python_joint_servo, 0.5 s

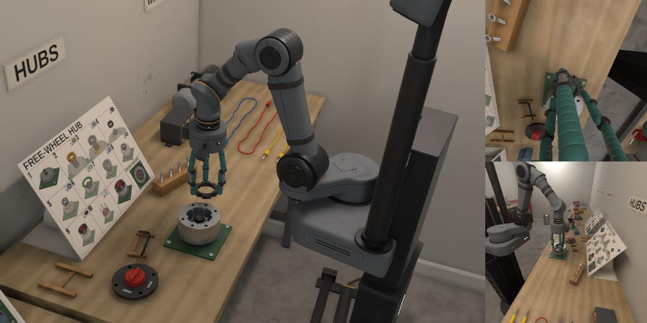R joints -52 52 13 126 -13 48 13, 434 121 122, 0 -1 -100, -42 -91 1, 69. Torso joints 779. Base. Camera -206 1168 1013, 38 -75 -55, -87 -49 7
arm.servo_j([-0.910, 0.911, 0.221, 2.198, -0.233, 0.841, 0.222])
arm.gripper.move(0.069)
torso.move(0.779)
base.move(0.000, 0.000, 0.000)

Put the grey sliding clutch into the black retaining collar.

arm.servo_j([-1.059, 0.826, 0.200, 2.205, -0.229, 0.857, 0.354])
arm.gripper.move(0.061)
